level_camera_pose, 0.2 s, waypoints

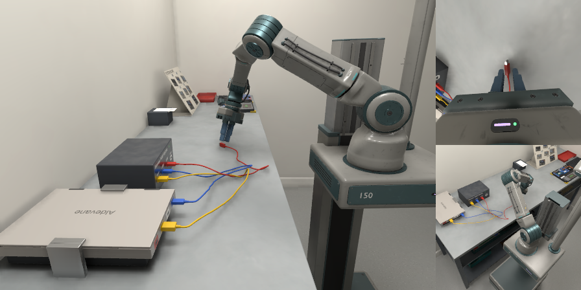R 19 363 1129, -27 94 -22, 72 35 60, 18. Base. Camera 398, -1 33 95, 100 3 0
R505591532473594478572535560018 B500500500

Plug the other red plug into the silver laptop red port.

R505593532
